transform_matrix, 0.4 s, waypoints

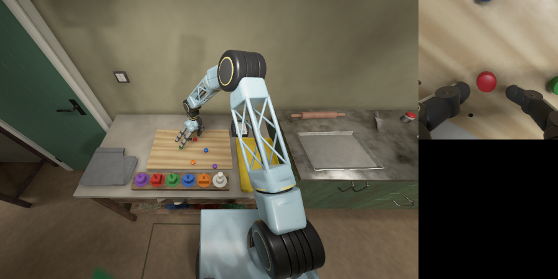R 729 305 65, -2 2 -100, -60 80 3, 46, tips 0 -36 176, 30 125 157, 0 33 178, -30 125 157. Base. Camera 16 203 924, 62 0 -78, 0 -100 0
matrix: -0.798 -0.602 -0.024 0.729 -0.602 0.798 0.024 0.305 0.004 0.034 -0.999 0.065; gripper: 0.046; thumb: 0.000 -0.036 0.176; index: 0.030 0.125 0.157; middle: 0.000 0.033 0.178; ring: -0.030 0.125 0.157
base: 0.000 0.000 0.000

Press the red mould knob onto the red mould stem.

matrix: -0.804 -0.595 -0.024 0.729 -0.595 0.803 0.025 0.305 0.004 0.034 -0.999 0.043; gripper: 0.038; thumb: 0.000 -0.033 0.175; index: 0.030 0.124 0.157; middle: 0.000 0.029 0.177; ring: -0.030 0.124 0.157
